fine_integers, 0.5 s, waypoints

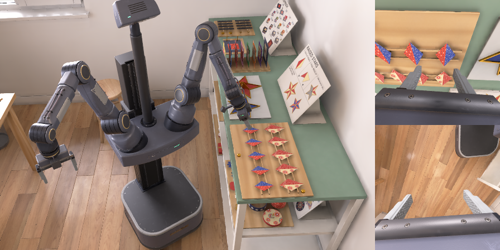R 283 -515 292, 0 0 -100, 0 100 0, 110. L 289 438 97, 23 35 -91, -84 55 0, 68. Base. Camera 1306 -501 1355, -64 36 -68, 51 86 -3
28318,-51548,29185,0,-31405,-19,11000,28941,43757,9659,-13052,24114,2838,6758,0,0,0

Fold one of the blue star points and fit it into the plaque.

28386,-51618,29134,3,-31394,-4,11000,27943,46259,5731,-13763,23476,3301,6758,9,-18,-10
